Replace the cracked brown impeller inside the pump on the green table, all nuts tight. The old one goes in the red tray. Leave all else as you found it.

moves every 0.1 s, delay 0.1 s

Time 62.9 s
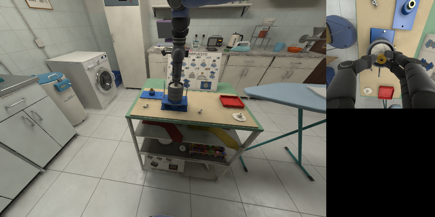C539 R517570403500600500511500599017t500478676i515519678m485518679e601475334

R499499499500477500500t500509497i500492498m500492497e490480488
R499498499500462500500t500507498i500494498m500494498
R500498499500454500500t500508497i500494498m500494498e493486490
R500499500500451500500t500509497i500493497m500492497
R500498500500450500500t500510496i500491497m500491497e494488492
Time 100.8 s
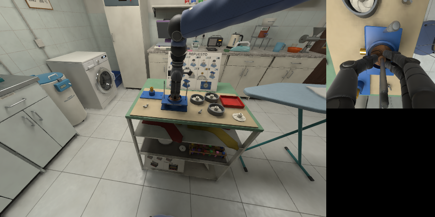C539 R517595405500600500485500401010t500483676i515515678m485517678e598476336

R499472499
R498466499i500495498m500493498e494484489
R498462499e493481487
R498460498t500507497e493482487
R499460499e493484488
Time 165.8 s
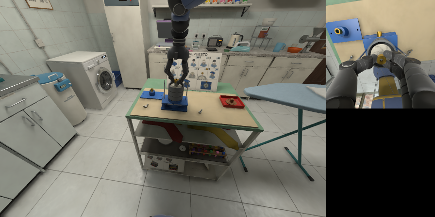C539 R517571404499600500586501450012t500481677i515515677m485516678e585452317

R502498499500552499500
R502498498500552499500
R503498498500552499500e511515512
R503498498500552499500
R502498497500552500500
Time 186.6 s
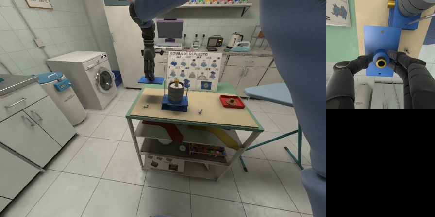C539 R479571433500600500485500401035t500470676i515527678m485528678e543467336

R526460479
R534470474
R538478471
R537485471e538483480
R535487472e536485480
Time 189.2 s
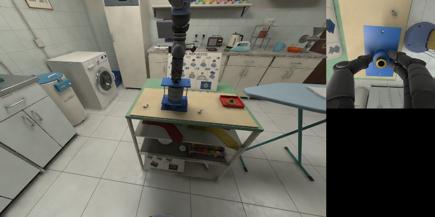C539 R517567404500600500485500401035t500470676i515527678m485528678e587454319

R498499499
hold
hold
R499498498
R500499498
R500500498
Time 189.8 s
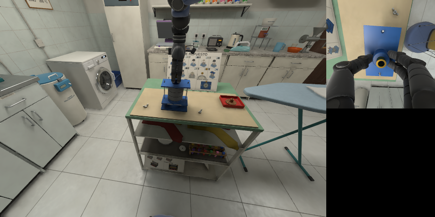C539 R517568404500600500485500401035t500470676i515527678m485528678e587454319

R499501499
hold
R499499499
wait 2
Rt500519494i500487496m500484495
Rt500506499i500495499m500494499
R499498499t500499500i500501500m500501500
R499497499t500498500i500502500m500502500
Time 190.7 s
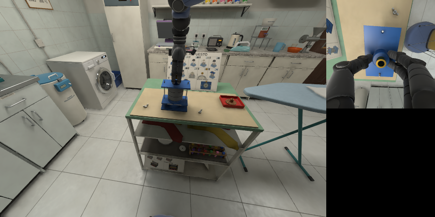C539 R517569404500600499485499401037t500468677i515528678m485529679e588454319

R499491499t500497500i500503500m500503500
R498483499t500497500i500504500m500504500e494493493
R498474498t500496500i500505500m500506500
R498470498t500498500m500504500
R495471499
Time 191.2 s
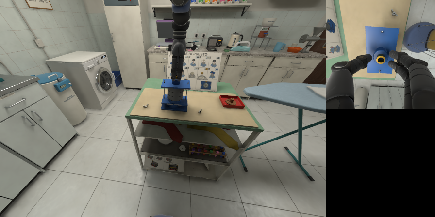C539 R517561404500600500485500401048t500464677i515534678m485535679e585450315

R490476498m500500499
R482488497i500501500
R476501496
R472512495
R469517494
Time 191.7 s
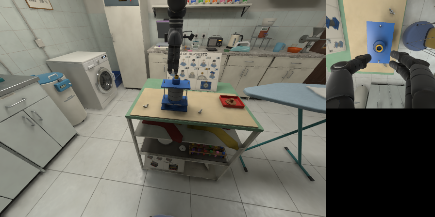C539 R508556403500600500485500401049t500463677i515535678m485535678e579449316

R464522493e484510517
R458525492e480512519
R455528492e477515522
R455529493t500505500i500496500m500496500
R455529493500499500500t500513500i500488500m500489500
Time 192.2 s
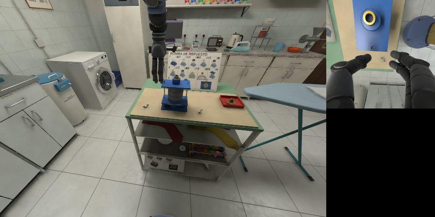C539 R489568400501600499485499401049t500463677i515535678m485535678e567455326

R456530492499498499500t500513500i500488500m500489500
R459534492498498499500t500506500i500489500m500489500
R463538494498497499500t500504500i500495500m500495500
R473540496499497499500t500502500i500499500m500501500e475522520
R481539496499498499500t500508498i500496499m500497499e480522518
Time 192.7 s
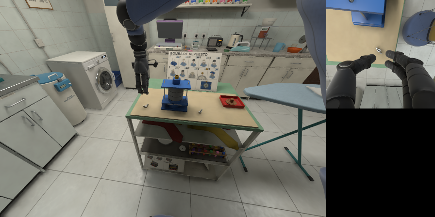C539 R468587397503600496489497401023t500476677i515522678m485522678e551466336

R490533497499498499500t500501500i500499500m500498500e487520516
R495527498498497500500e491517513
R498518499498497500500
R499510500499498499500
hold
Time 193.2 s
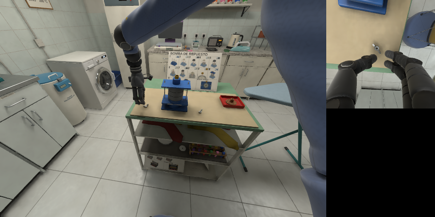C539 R464602396505600493493494400019t500478677i515520678m485521678e545472341

R499500499
hold
hold
R499504499500505500500
R499509499500509500500
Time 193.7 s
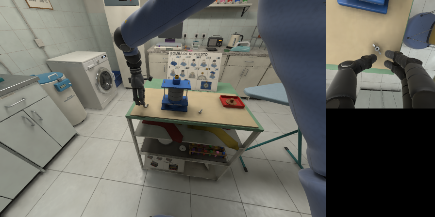C539 R464603396505600493491494401019t500478677i515520678m485521678e545473342

R500512500500507500500
R500512500
R499512499
R499512498t500505500i500496500m500496500
R499509499i500495500
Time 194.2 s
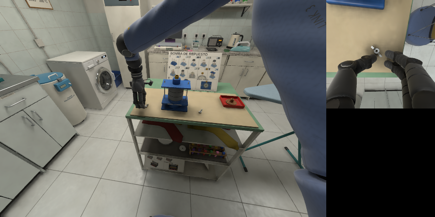C539 R464611396505600493485493401015t500481677i515519678m485519678e546478346

R499505500t500506500i500495500m500495500
Rt500505500i500495500m500495500
R499502498t500505500i500495500m500495500
Rt500506500i500495500m500495500
Rt500506499i500495500m500495500
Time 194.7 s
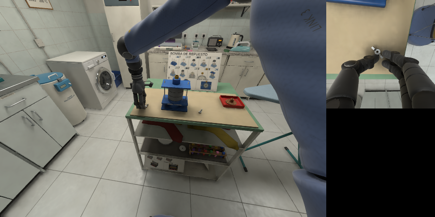C539 R464611397505600494485494401004t500485678i515511678m485512678e546479346

R499502497t500507499i500495500m500495500
Rt500503499i500499500m500499500
Rt500512495i500492497m500493497
Rt500522489i500484492m500486493
Rt500528484i500479489m500481490
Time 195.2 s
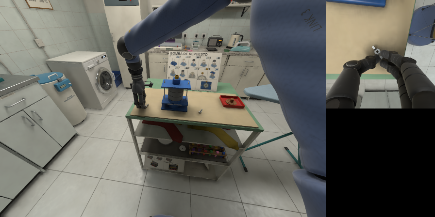C539 R464612396505600493485494401000t500492675i515508678m485504676e546479346

Rt500523487i500478489
Ri500477488
Rm500486493
R499498499
R499492499
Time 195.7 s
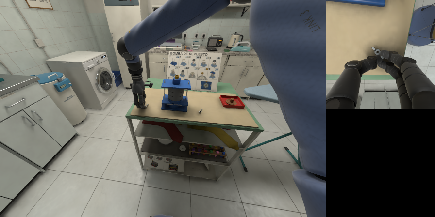C539 R464612396505600493485494401000t500493675i515508678m485502675e546479346

R499485499
R500475499
R500467499
R502459500e498479484
R506454501e499476481
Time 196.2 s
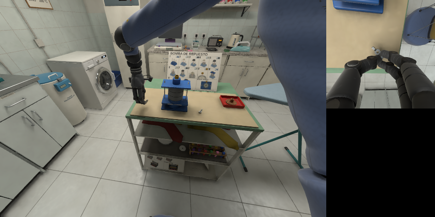C539 R465598396505600493485494401000t500493675i515508678m485502675e547471341

R512452503e504477481
R518455506e507479483
R522461507e507482484
R523466507e507485486
R522473507e507488489
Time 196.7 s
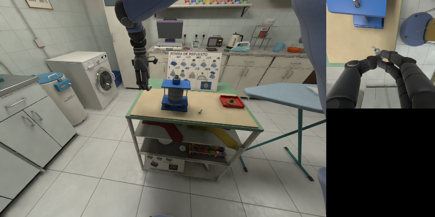C539 R475576399505600493485494401000t500493675i515508678m485502675e552460331

R519478507
R518482506
R518482506
R518483505
R519485505
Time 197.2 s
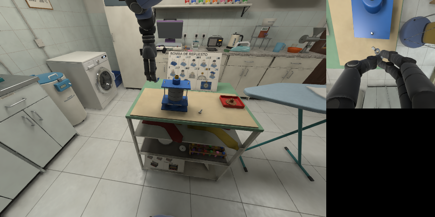C539 R485567403505600493485494401000t500493675i515508678m485502675e556455326

R518490505
R515496505i500476487
R508502503
R502504501
hold
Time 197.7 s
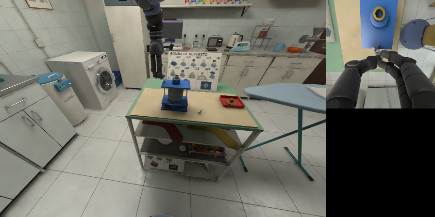C539 R492565406505600493485493401000t500493675i515508678m485502675e559454325

hold
R499499498
hold
R500499499
R505500498
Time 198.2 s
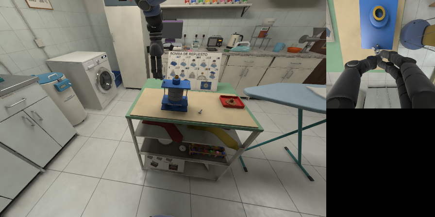C539 R492566405505600493485494401000t500493675i515508678m485502675e559454325

R510501497
R509501497
R503501498t500521489
R498502499
R498503499
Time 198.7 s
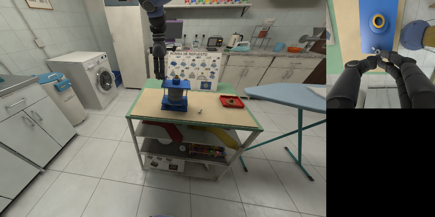C539 R495567405505600493485494401000t500493675i515508678m485502675e563454325

R499503499
R499503499
R499502499
hold
hold
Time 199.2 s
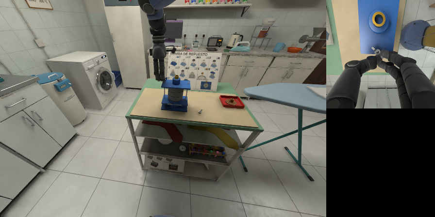C539 R495569405505600493485494401000t500493675i515508678m485502675e563455326

hold
R499503499
R499507499t500516492i500481490m500490495
R499506499t500506497i500493497m500496498
Rt500499500i500501500m500501500
Rt500498500i500502500m500502500
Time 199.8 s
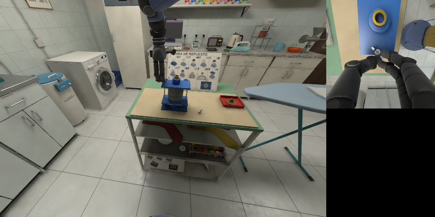C539 R495571405505600493485494401000t500492675i515508678m485503675e563456327

Rt500497500i500503500m500503500
Rt500496500i500504500m500504500
Rt500486501i500513500m500514502
Rt500476501i500519500m500521502
Rt500476500i500515500m500518502
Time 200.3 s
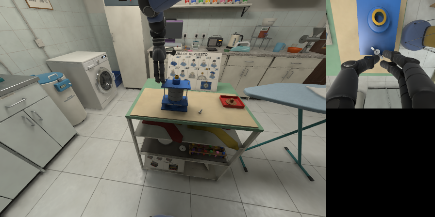C539 R495571405505600493485494401018t500478676i515521678m485516677e564456327

Rt500482500i500507500m500512501
Rt500490500
Rt500496501
Rt500499501
Rt500501501
Rt500503501
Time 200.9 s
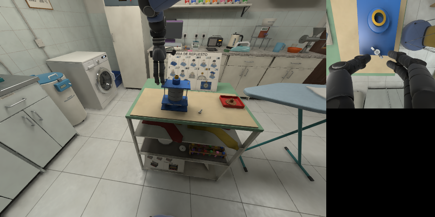C539 R495571405505600493485494401043t500462676i515528678m485528678e564456327

Rt500504501
Rt500505501
Rt500505500
Rt500505500
Rt500504500
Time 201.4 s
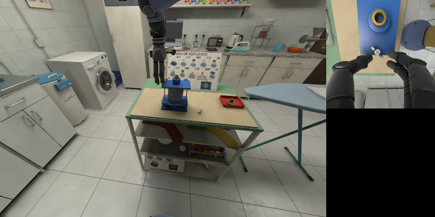C539 R495571405505600493485494401037t500468677i515528678m485528678e564456327

R501500499
R512497499t500502500e505499497
R523495497e514496493
R525494487e521494491
R517496478
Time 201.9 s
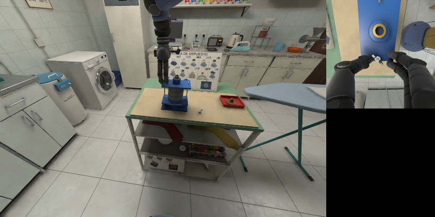C539 R504569401505600493485494401035t500470677i515528678m485528678e570454323

R501498473t500500499
R487499475
R476499486
R471499498
R475499512
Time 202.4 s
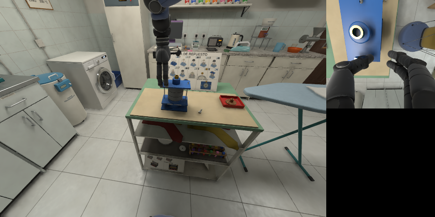C539 R497569394505600493485494401035t500471676i515528678m485528678e570453323

R486500522
R501500525t500499501
R514499521t500498501e495504505
R524498509e509499498
R527498496t500498501
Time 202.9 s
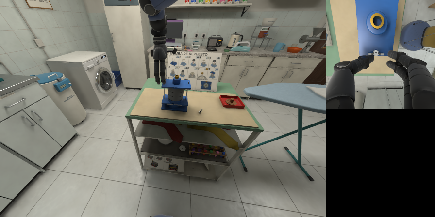C539 R499570404505600492485493401035t500470677i515528678m485528678e566454324

R520498482
R508499474
R492499474
R480499480t500501499
R473499493t500502499
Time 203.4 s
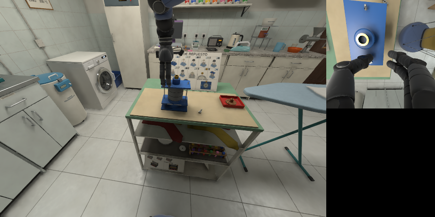C539 R501569394505600493485494401037t500468677i515528678m485528678e573452321

R472499506
R481500518499500500500
R493500525e479507510
R510499523e492504505
R521498515
